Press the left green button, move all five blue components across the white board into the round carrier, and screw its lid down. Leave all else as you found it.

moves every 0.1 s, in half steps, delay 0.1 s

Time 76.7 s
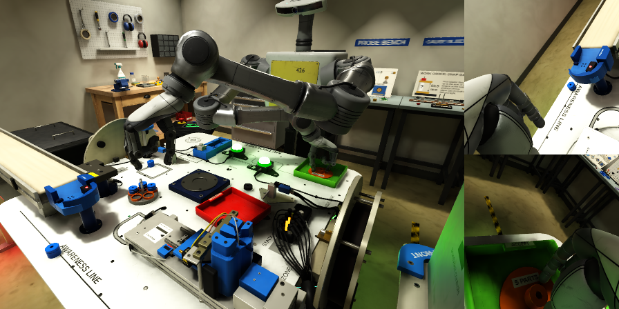C523 R585602460500600500600500508021t514525634i516577635m507547580r489544571e477551480 L457550367500600500592500540026t514478634i516420636m507453580r489456572e563527394

Ri500496500
R500500502t501505500i501495500
Rt500503499i501497499
Rt501509498i502491498m500500497r500500498
Rt501515495i502485495r500500497
Rt501516495i502484495m500500496r500500497
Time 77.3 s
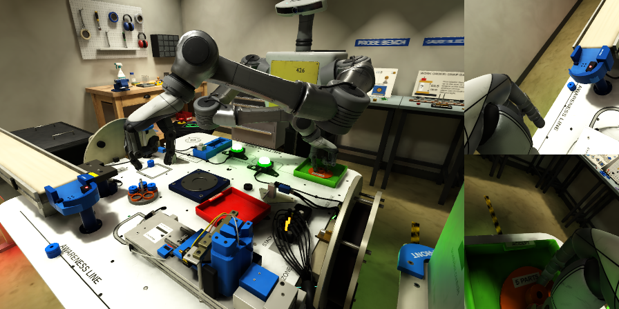C523 R585602460500600500600500508011t515531634i517570635m507547578r489544570e477551480 L458550367500600500592500540026t514478634i516420636m507453580r489456572e563527394

Rt501516495i502484495m500500497r500500497
R500490504t501516496m500500497r500500497 L507498511
R500474504t501516496m500500497r500500497 L518498522
R502450502t501516496m500500497r500500497 L530498534
R502432502t501516495m500500497r500501497 L539498545
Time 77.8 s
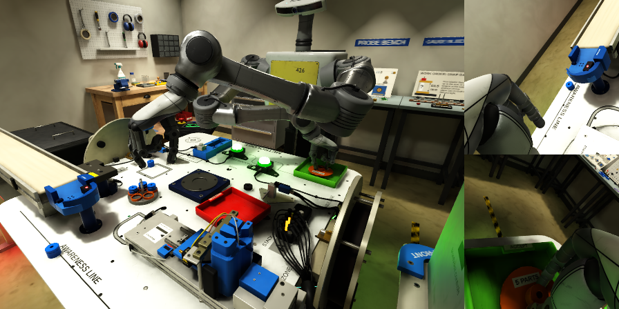C523 R585597460500600500600500507010t515532634i517570635m507547573r489544565e477548479 L461550371500600500592500540026t514478634i516420636m507453580r489456572e567529392

R500422502t501516495m500500497r500501497 L541498547
R500420504t501516495m500500497r500501497 L534498540
R500430502t501515495m500500497r500501498 L519498526
R500448502t501515495m500501497r500501498 L509500513
R500468502t501516495r500502499
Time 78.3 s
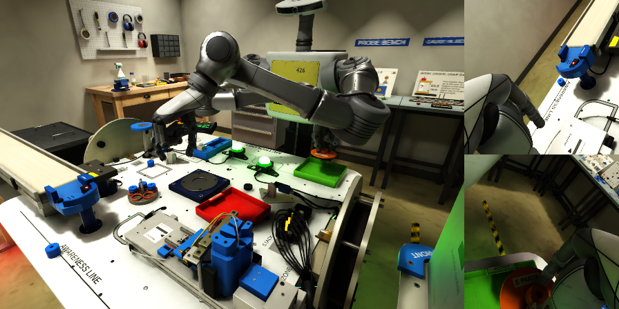C523 R585579460500600500600500507011t516532634i517570635m507548568r489546561e476536475 L468550378500600500592500540026t514478634i516420636m507453580r489456572e574533390

R500486504t501516496
Rt501516496 L500496504
Rt501516496
Rt501516495
R500498502t501516495 B500499497
